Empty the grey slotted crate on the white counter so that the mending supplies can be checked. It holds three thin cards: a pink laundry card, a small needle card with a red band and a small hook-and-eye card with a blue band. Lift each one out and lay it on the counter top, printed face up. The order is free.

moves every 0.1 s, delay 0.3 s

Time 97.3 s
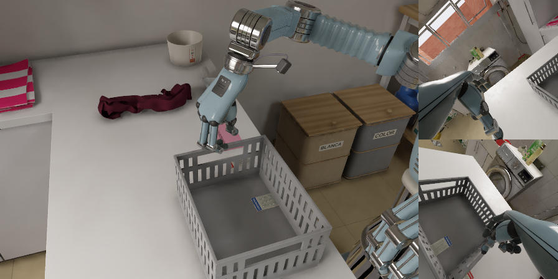C540 R513631400532590530434544439023t517569626i526609627m507609627r491563572l479561563e557591476 L563587310500600500595500530108t516477626i525345627m506345627r489344622l472344603e652577279

R503500491e499498496
Re501499502
hold
hold
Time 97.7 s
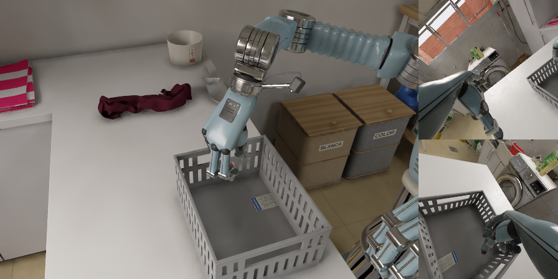C540 R515631389530589533439545435023t517569626i526609627m507609627r491563572l479561563e553591466 L563587309500600500595500530108t516477626i525345627m506345627r489344622l472344603e652577279

R505506504499494501500
R510512508497487503500
R512513511497485504500
R512513511498485504500
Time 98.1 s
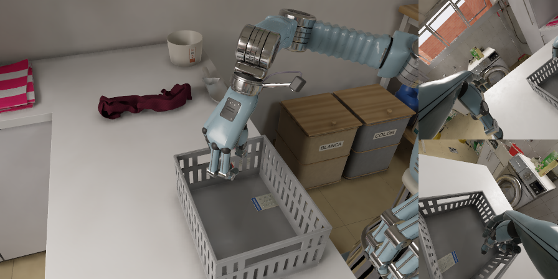C540 R516634391527590533443543430023t517569626i526609627m507609627r491563572l479561563e554592468 L563588309500600500595499530108t516477626i525345627m506345627r489344622l472344603e652577279

R511514509498485504500
R510516508497485503500
R508520506497484502500
R505523504498484501500
